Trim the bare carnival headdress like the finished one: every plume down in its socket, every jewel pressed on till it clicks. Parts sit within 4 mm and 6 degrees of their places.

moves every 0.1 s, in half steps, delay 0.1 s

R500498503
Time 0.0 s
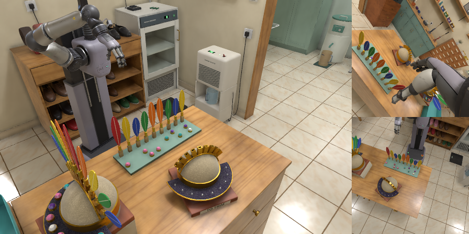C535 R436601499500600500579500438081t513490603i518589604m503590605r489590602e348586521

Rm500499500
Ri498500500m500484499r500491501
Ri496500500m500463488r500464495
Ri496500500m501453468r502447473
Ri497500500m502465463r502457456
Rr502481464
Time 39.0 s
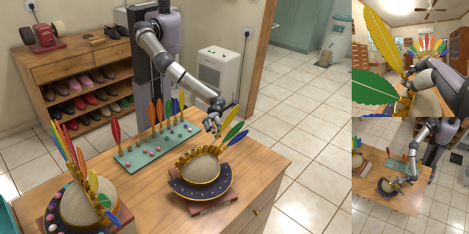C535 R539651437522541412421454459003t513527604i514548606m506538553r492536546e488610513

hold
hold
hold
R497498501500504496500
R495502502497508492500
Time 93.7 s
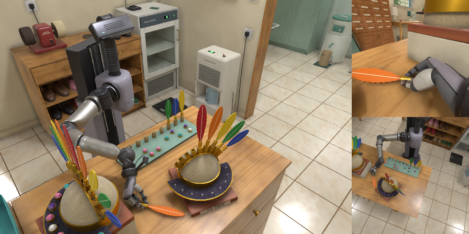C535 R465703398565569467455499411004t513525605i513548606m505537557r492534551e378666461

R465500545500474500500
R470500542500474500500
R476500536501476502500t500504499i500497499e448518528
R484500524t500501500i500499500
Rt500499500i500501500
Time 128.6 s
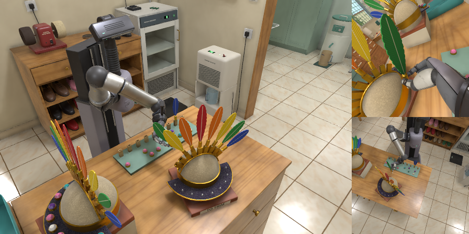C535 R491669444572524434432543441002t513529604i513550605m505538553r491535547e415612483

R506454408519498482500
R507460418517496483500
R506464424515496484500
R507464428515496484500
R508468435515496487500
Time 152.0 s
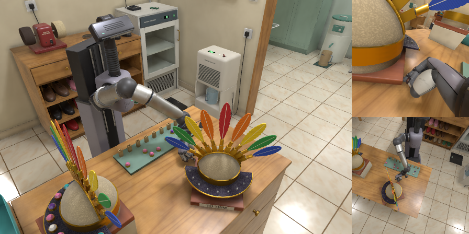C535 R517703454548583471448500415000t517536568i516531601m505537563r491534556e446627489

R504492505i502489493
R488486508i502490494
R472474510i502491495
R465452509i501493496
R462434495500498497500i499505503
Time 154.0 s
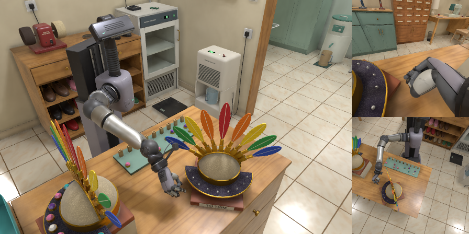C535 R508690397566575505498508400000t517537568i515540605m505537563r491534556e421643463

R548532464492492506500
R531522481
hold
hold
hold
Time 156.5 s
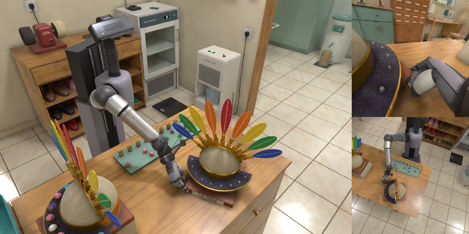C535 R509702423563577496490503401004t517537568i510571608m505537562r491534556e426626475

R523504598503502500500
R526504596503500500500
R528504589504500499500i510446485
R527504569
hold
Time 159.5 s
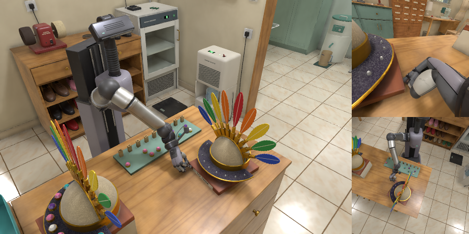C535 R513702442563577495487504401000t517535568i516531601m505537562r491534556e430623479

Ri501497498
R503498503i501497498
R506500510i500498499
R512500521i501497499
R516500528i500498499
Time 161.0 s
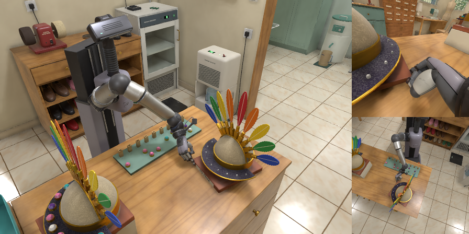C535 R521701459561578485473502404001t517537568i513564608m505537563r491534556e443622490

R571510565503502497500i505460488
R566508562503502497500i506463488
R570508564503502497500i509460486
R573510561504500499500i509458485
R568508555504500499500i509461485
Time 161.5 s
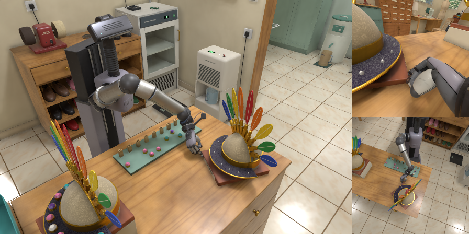C535 R531702469560578481467503406000t517537568i513546606m505537563r491534556e452627496

R548504538503500497500i508471485
Ri507477486
R521500516
Ri507478486
hold
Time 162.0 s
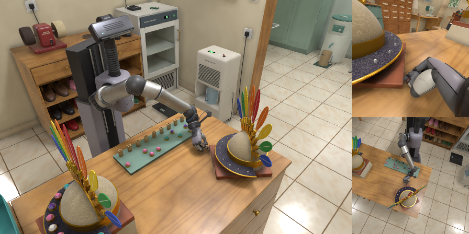C535 R536703472560578481466504406000t517536568i515534602m505537563r491534556e455629499

Ri506481487
R511496509i506483489
hold
Ri505487491
Ri504488492
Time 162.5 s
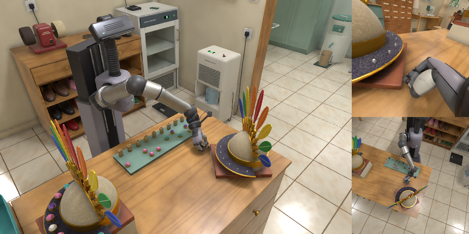C535 R537703473560578482467504406000t517536568i516530600m505537563r491534556e455629499

Ri504489493
Ri503490494
R501492504i503491495
R485488504i503492496
R470476502i502493496
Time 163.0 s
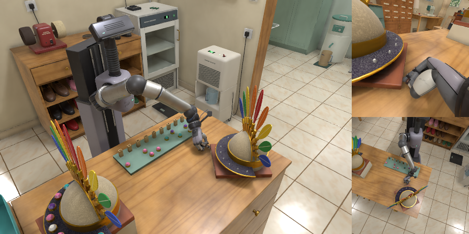C535 R536702473561577482467504406000t517535568i516531601m505537563r491534556e455628498

R463454500i501498499
R471436485498498501500i499504502
R491440450500488503500i499505502
R509456411500478506500i499505502
R518480379500470506500
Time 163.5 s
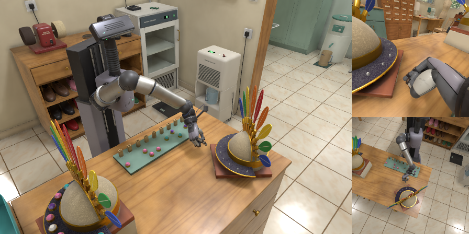C535 R532692467561578486472504404000t517536568i515536603m505537563r491534556e446622494

R524496364500468506500
R530504359500466506500
R538506363498466504500
R549510372497466505500
R554514391498468504500
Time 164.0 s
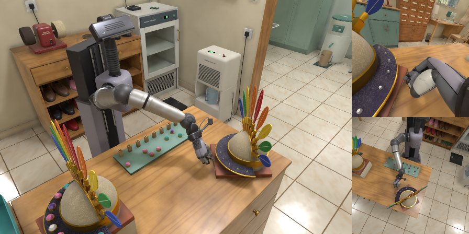C535 R539693439559581500496503400000t517536568i515537603m505537563r491534556e444635480

R551514412497474503500
R539512435498482501500
R521508463
hold
R502500499499498498500
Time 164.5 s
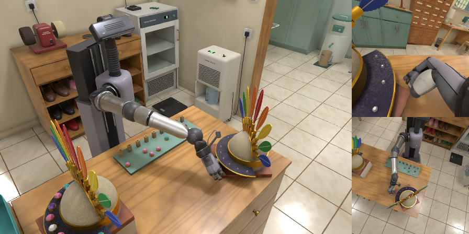C535 R547696426557582507509502400000t517536568i515537603m505537563r491534556e452652479

hold
hold
R498518504
R496534508
R493538516
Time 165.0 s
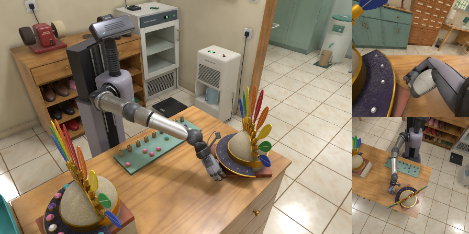C535 R547698426557582507509502400000t517536568i515537603m505537563r491534556e451653479

R494526524
R492512531
R492504533
R490500540501502502500i500502501
R486502549501504502500i500502501
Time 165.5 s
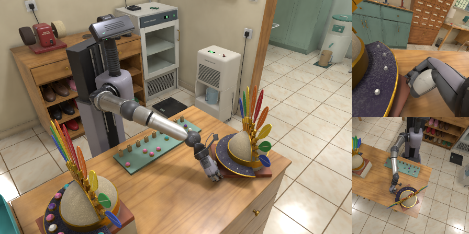C535 R545702430558582507509502400000t517537568i514544606m505537563r491534556e449648478

R480502559501508502500i500497499
R476504568501510502500i501491498
R475504576501512502500i501484497e496446527
R475504582501512502500i502476495
R478504585501514502500i502473494
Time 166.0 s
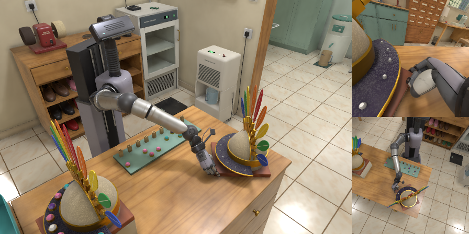C535 R540702441558582502501502400000t517537568i513558608m505537563r491534556e447637481

R485504578501514502500i503474493
R491502579501514502500i503476493
R494502579500512500500i503475492
R495502578500512500500i504475491
R498500572500510500500i503477491
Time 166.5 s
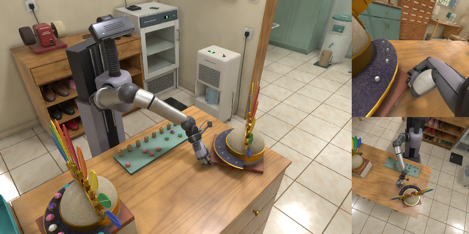C535 R537702454557582495490501401000t517537568i516547607m505537563r491534556e449631488

R503498553
Ri503480491
Ri504479490
Ri505478490
R503498516i505478490
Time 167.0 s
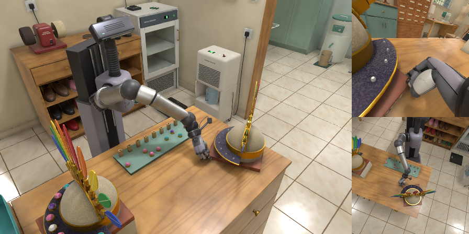C535 R537703459557582493487501401000t517537568i514542605m505537563r491534556e450630490

Ri505481491
Ri505481491
hold
hold
hold
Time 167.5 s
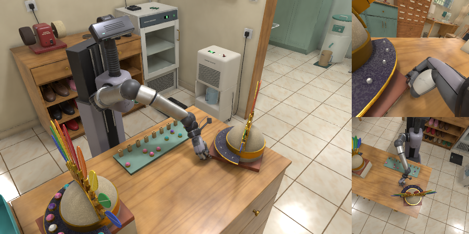C535 R537703459557582493487501401000t517537568i515537604m505537563r491534556e450630490

Ri504484492
hold
hold
R497490497502500499500i504485492
R484482482i504486493
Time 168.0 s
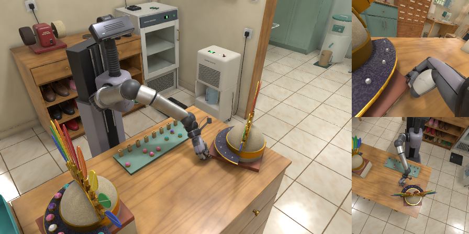C535 R537703459557582494487502401000t517537568i515536603m505537563r491534556e450630490

R464464473
R447448469i503490494
R443444473i500501500
R451450479i499505502
R468468490
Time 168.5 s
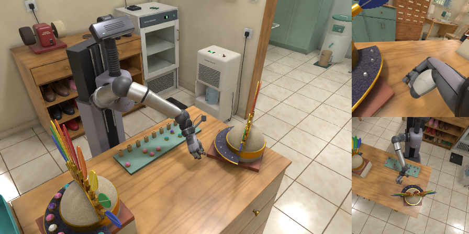C535 R528694453557582494487502401000t517536568i516532601m505537563r491534556e439623486

R483484496i499505503
Ri499504502
Ri499504502
Ri500502501
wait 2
Ri500501500
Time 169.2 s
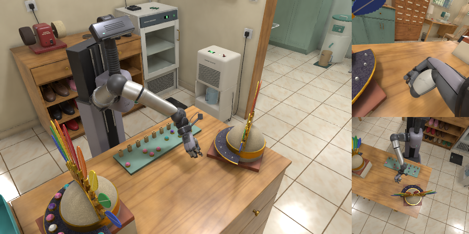C535 R525692452557582494487502401000t517537568i515540604m505537563r491534556e437621485

Rt500500506i498508502
Rt499493524i498524504
Rt497473536i498539502
Rt496457528i499539497
Rt497461513i500527496
Rt498475500
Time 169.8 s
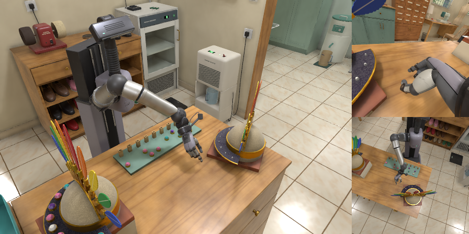C535 R525692452557582494487502401039t514506605i512579607m505537563r491534556e437621485

hold
Rt500496499
hold
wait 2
R500494503
R500486503e501486502
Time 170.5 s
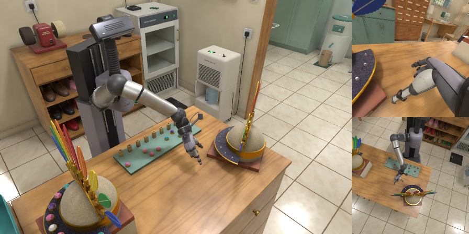C535 R525692452557582494487502401061t513489603i513589604m505537563r491534556e437621485

R500476503e501476502
R500464503e501462502
R500454503e500454500
R501442502e498446501
R501432502e496442501
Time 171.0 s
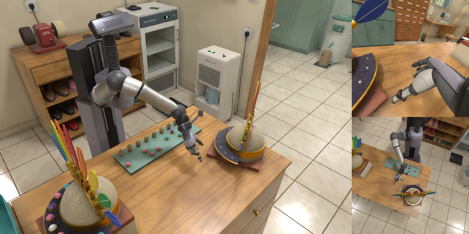C535 R526686453557582494487502401061t513489603i513589604m505537563r491534556e437614486

R498434501e496442501
R498440501e497444500
R498442501e497446500
R500446503e500448500
R500448503e500448500
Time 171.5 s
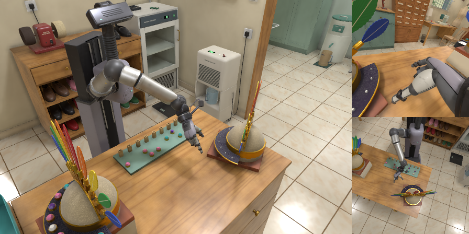C535 R525673452557582494487502401061t513489603i513589604m505537563r491534556e437602486

R500446503e500448500
R500448503e500448500
R500444503e500448500
R500446503e500448500
R500448503e500448500
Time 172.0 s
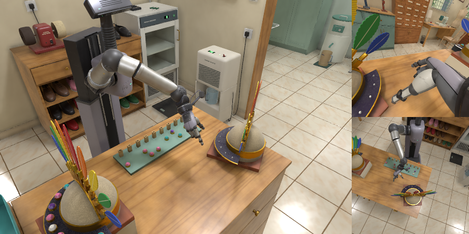C535 R526662453557582494487502401061t513489603i513589604m505537563r491534556e437591486

R500448503e500448500
R500446503e500448500
R500446503e500448500
R500446503e500448500
R498446501e500448500
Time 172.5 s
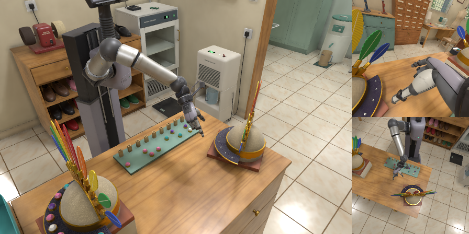C535 R526651453557582494487502401061t513489603i513589604m505537563r491534556e437580486

R498448501e500448500
R500448503e500448500
R500446503e500448500
R500446503e500448500
R500448503e500448500
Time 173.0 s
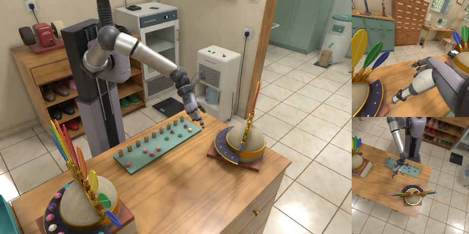C535 R526640452557582494487502401061t513489603i513589604m505537563r491534556e437569486

R500454503e503450500
R500466503e504458499
R500478503e503472500
hold
hold
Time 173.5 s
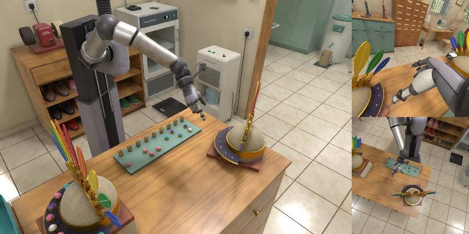C535 R526633452557582494487502401061t513489603i513589604m505537563r491534556e437561486

hold
hold
B502505496
B507515488
B512526478
B517537469
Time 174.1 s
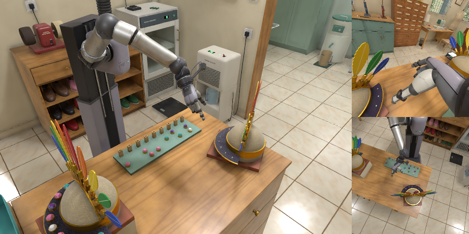C535 R525632452557582493485502401061t513489603i513589604m505537563r491534556e439561489

B522545462
B525552456
B528556452
B529559449
B529559449
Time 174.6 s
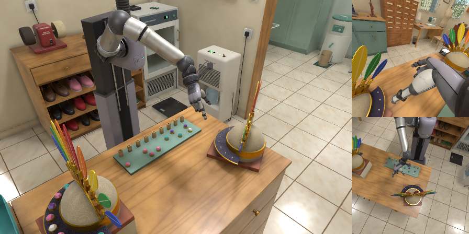C535 R529632452555582484470502405061t513489603i513589604m505537563r491534556e450561502

B528557451
B526552456
B522546461
B518537468
B513527476
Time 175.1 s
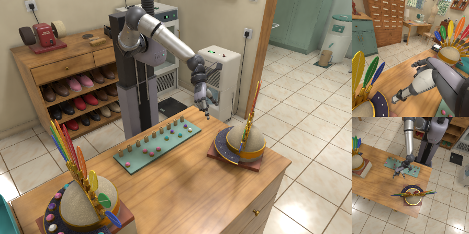C535 R534633451552582475454502411061t513489603i513589604m505537563r491534556e462561513

B508516486
hold
hold
hold
hold
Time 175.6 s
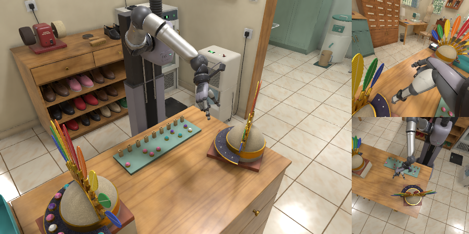C535 R534632451551582474451502413061t513489603i513589604m505537563r491534556e464561514

hold
hold
hold
hold
R487524520499494497500t500505501i500489502
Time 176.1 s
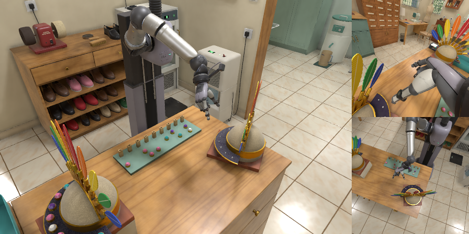C535 R534632451551582474451502413061t513489603i513589604m505537563r491534556e464561514

R473550538497486496500t500512501i500483502
R457578559498478495500t500513501i500484501
R449592570497474494500t500512500i500489500
R446602576498470492500t500512500i500489500e444534461
R447604578498470492500t500512500i500489500e436554450
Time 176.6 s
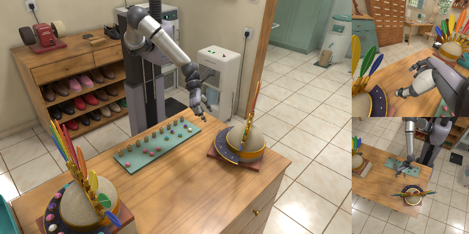C535 R527645460556580479462502407036t513505605i513570605m505537563r491534556e458563511

R447604578498470490500t500511500i500495500
R447602578498470492500t500502500i500498500
R449602579498470492500t501512498i502485496m500500499r500500499
R450602577498470492500t500501500i500497500m501500500r501500500
R448602577498470492500t500502500i500499500m500500501
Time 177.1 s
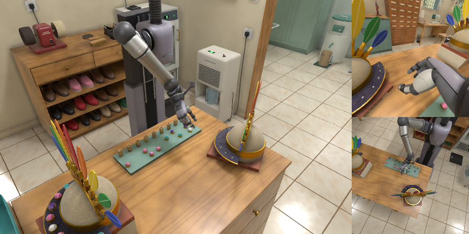C535 R516668476564576491483502401014t513519604i514555604m505537562r491534555e445579501

R448600577498470492500t501518495i502485495m500500499r500500499
R450596573498472492500t499501500i499503500m499500500r499500500
R452590569498474492500
R460576558498478492500t499491502m500500501r500500501
R469558545498484495500
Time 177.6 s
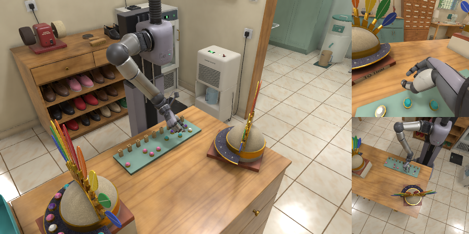C535 R505688492569572503503501400013t513522604i513557605m505537562r491534555e438598497

R483534527499490497500
hold
R499504506
hold
hold
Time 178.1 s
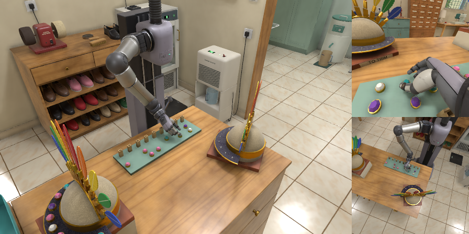C535 R502694496570571506509500400017t512519604i513560605m505537563r491534556e437602496

hold
R502510501
R502520501
R502528501
R502528501
R501520503
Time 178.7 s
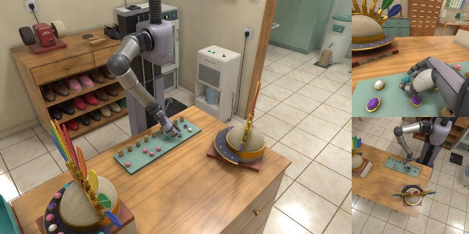C535 R502698496570571506509500400017t512519604i513560605m505537563r491534556e439605496

hold
hold
Rt500504500i500497500
Rt500505500i500496500
hold
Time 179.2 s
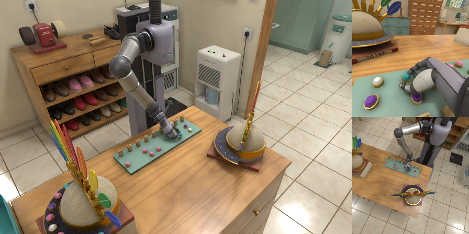C535 R502700497570571507509500400013t513521604i513558605m505537563r491534556e440606496

Rt499505500i500496500
Rt499504500i500496500
Rt499504500i500495500
Rt499502499i500498499
Rt500506498i501494498m500500499r500500499
